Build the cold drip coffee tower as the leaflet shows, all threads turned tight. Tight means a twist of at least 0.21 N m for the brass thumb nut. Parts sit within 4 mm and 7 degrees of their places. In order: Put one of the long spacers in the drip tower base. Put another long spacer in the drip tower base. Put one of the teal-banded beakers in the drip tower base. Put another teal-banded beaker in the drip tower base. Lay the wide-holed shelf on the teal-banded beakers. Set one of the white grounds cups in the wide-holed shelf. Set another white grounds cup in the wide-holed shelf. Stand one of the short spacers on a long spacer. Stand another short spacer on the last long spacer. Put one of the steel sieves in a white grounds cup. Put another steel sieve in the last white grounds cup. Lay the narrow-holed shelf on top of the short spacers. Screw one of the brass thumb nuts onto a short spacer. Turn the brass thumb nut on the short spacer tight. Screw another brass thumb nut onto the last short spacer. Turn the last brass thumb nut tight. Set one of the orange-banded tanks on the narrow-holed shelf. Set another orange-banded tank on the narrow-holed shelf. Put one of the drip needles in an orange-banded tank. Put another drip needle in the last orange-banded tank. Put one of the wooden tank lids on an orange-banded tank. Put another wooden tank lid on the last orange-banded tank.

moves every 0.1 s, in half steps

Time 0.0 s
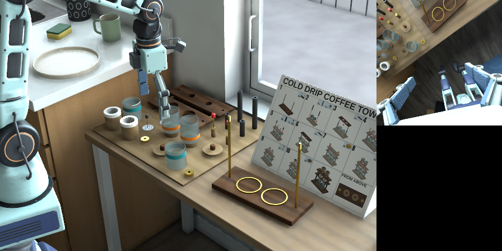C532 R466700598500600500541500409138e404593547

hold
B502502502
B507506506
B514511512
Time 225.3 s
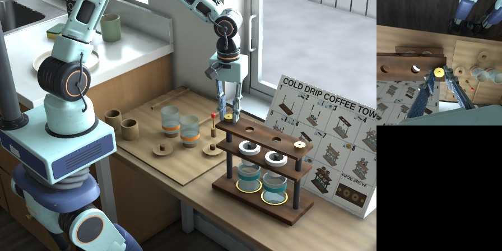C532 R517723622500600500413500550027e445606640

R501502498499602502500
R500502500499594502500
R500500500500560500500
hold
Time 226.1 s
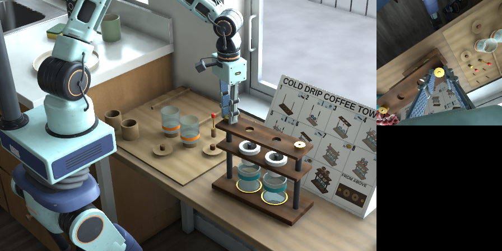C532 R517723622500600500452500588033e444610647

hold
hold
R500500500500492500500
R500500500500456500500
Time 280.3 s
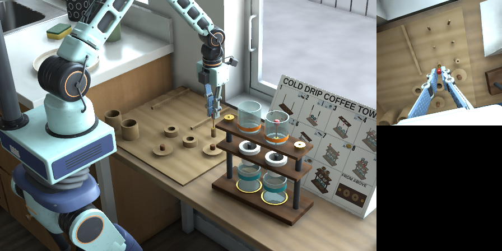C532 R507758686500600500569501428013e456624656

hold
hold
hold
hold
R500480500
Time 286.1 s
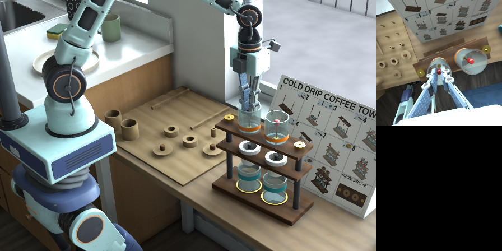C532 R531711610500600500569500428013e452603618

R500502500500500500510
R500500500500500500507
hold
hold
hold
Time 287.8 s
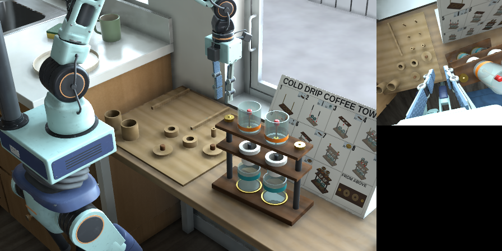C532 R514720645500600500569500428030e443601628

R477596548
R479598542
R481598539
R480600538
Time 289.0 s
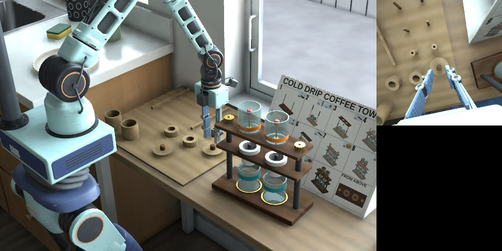C532 R506765662500600500569499428037e460621647

R500502500
hold
hold
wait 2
R498518499502500501500
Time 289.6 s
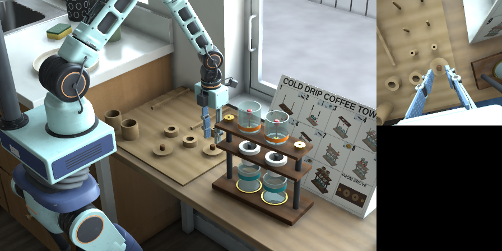C532 R506765662500600500569500428037e461621647

R498534499
R500538500
R500530500
R500518500
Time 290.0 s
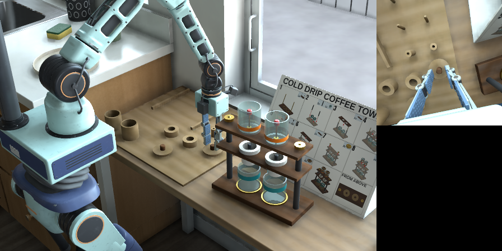C532 R505773662500600500569500428037e465626648

R500510500
hold
hold
R500500500500500500471
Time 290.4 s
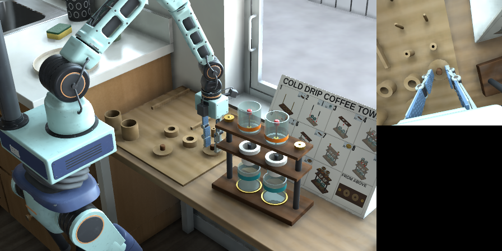C532 R505774662500600500569500428037e465627648

Re497502507
hold
hold
hold
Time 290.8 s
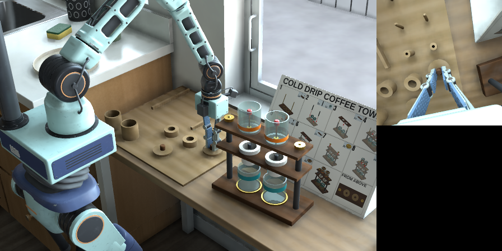C532 R505774662500600500569500428017e465627649

hold
hold
hold
R501476498
R503450497
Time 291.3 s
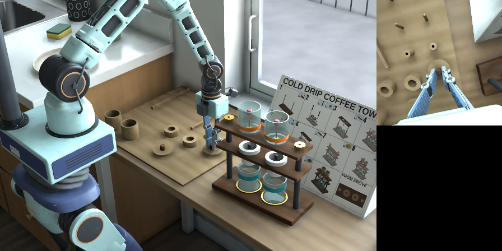C532 R505772662500600500569500428016e464626648

R506424489
R512406482
R516396474
R518396471
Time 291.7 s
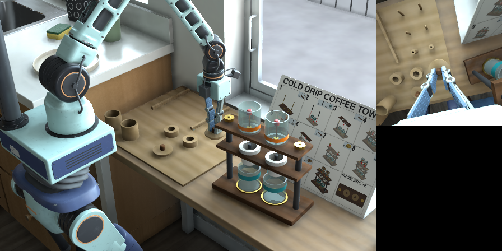C532 R508753658500600501569500428016e455614641

R520396470
R522398469
R521398468
R522398466
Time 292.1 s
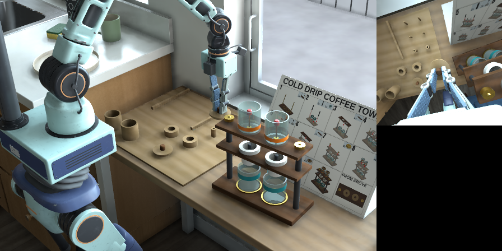C532 R512730651500600501569500428016e447604633

R526400462
R529404454
R536412447
R541420440
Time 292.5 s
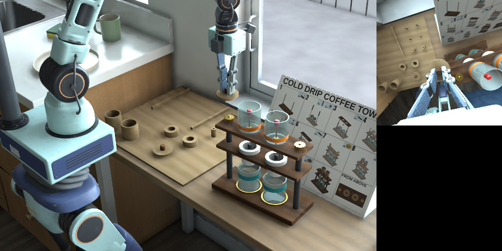C532 R518709642500600501569500428016e441600625

R547432430
R551446421
R556464414
R560476410
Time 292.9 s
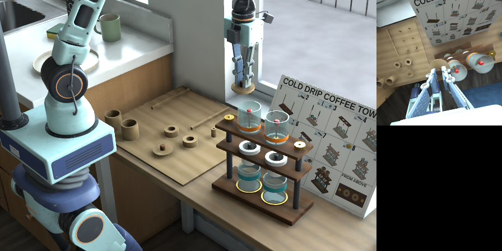C532 R529696625499600500569501428016e446601620

R560488410
R560492410
R558500413
R553506419
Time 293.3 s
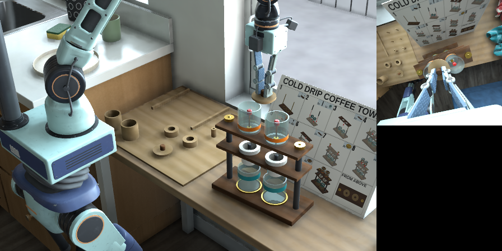C532 R542694605499600501569501428016e457607615

R539514439
R523518462
R511516483e510510503
R505512494
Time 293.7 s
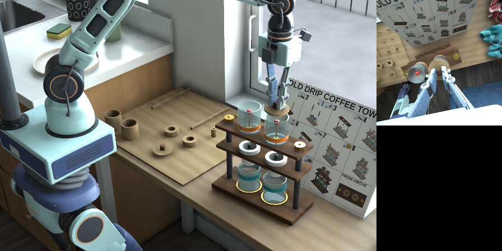C532 R548698595499600501569501428016e464611612

R501508498498500499500
R500506500
R500502500
hold
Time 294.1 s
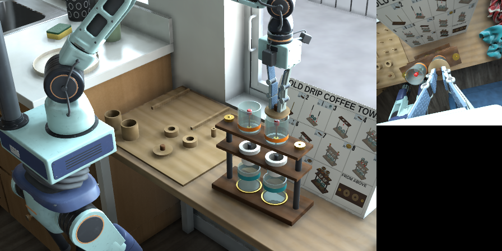C532 R548699595500600500569500428016e464612613

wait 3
R500502500
R498506499
R498510499
R500512500
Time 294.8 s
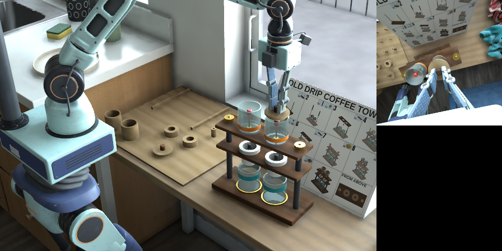C532 R548700595500600500569500428016e464612613

R500512500
R499510502
R499510502
R500506500
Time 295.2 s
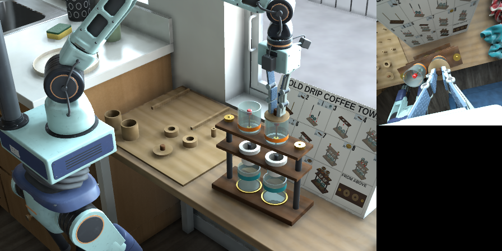C532 R548703595500600500569500428016e464612613

hold
hold
R500500500500500500513
hold
hold
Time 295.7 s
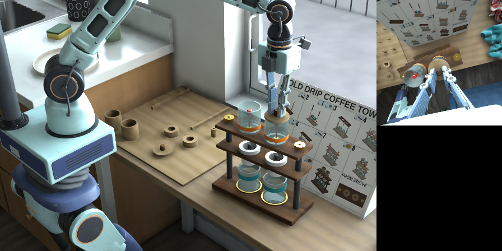C532 R548703595500600500569500428025e465612613

hold
hold
hold
R500478500
R496456505
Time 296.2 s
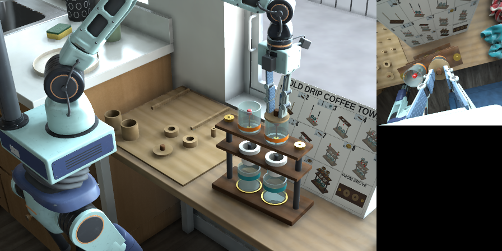C532 R548701595500600500569500428029e464612613

R472454529
R447468555
R432490574
R427510577500500500503
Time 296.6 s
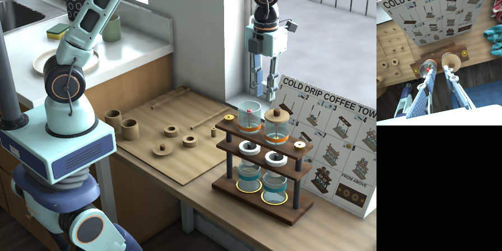C532 R539694605501600500569499428029e453604616

R423520579
R421520578
R422526574
R425536568
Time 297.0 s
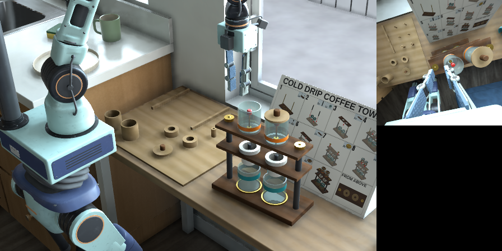C532 R522700622501600500569499428032e439597618

R430552561
R432566558
R434572552
R434574550
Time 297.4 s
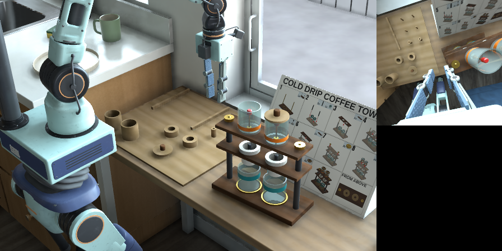C532 R507713635501600500569499428032e433596620

R434574550
R435574548
R434574547
R434572547502500501503
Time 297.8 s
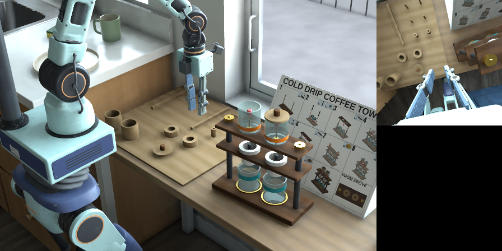C532 R492730646501600500569499428032e434597626

R431574547
R431574544500500500500
R429574543
R430574541
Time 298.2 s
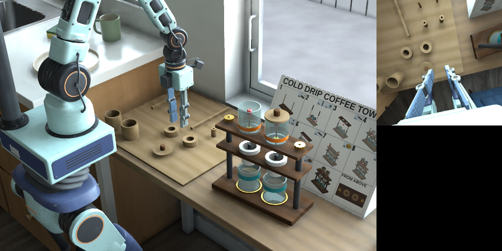C532 R477746656501600499569499428035e437601635

R436574538
R444570534
R460556524
R476540514
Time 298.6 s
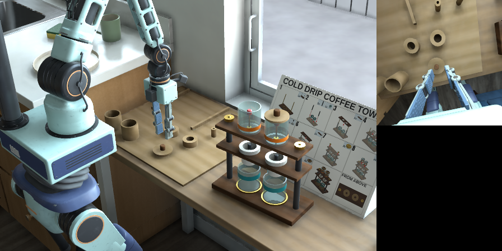C532 R465761663501600499570499428035e441608647

R489524507
R495514503
R499508502
R500504500
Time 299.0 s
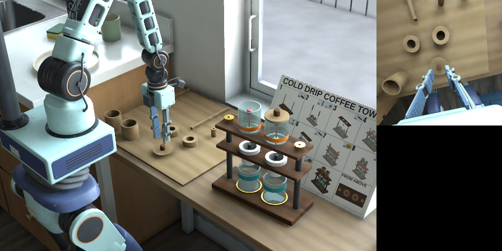C532 R463765664500600500569500428035e443611650

R500502500
hold
hold
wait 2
R500518500
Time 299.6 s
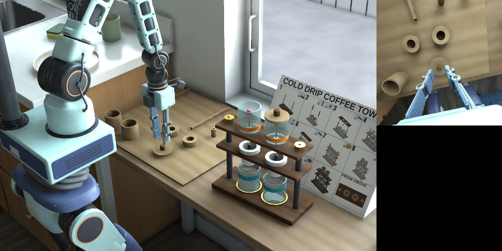C532 R463766664500600500569500428035e443611650

R499534502
R500538503
R500530500
R500518500
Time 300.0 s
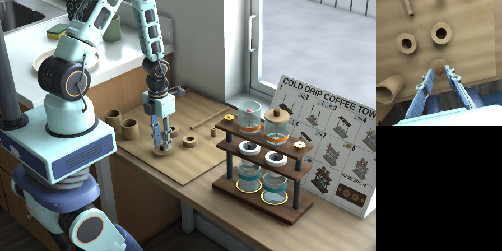C532 R463773664500600500569500428035e448617654

R500510500502500501500
hold
hold
hold
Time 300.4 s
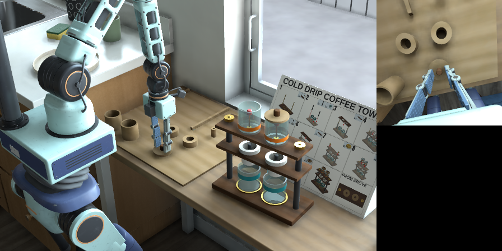C532 R463774664500600500569501428035e450618653

R500500500500500500472
hold
hold
hold
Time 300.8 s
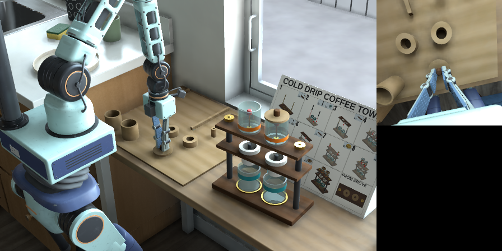C532 R463774664500600500569501428017e450618653

hold
hold
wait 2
R503478500
R510454498
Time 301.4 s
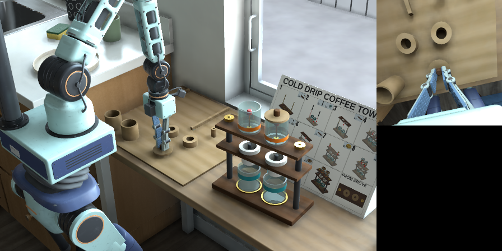C532 R464772664500600501569501428017e449616652

R526434490
R547422484
R562418478e465456454
R566422476e470466458
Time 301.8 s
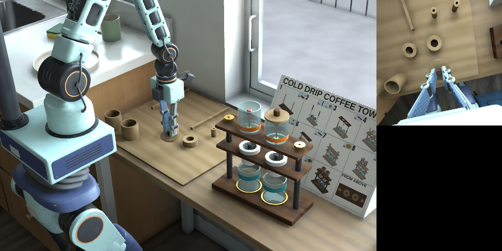C532 R473756661500600501569501428017e442606642

R569424476e478472457
R571424470e484476456
R569424466
R567424465
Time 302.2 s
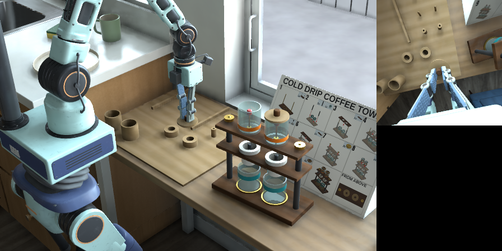C532 R487739655500600501569501428017e438600632

R565424465
R563422461
R561422457
R558422457
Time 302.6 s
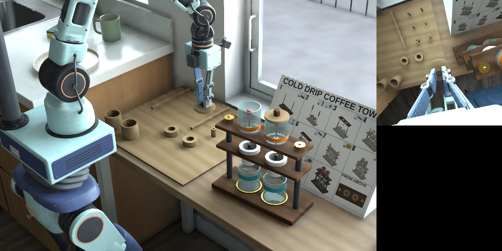C532 R501722646500600501569501428017e435597625

R558422454
R555424452
R554428446
R556432440
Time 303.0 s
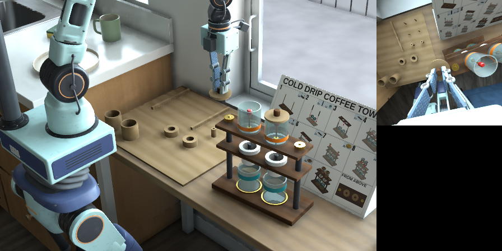C532 R513705635500600500569501428017e436596620

R557444433
R558456426
R556476422
R549494427
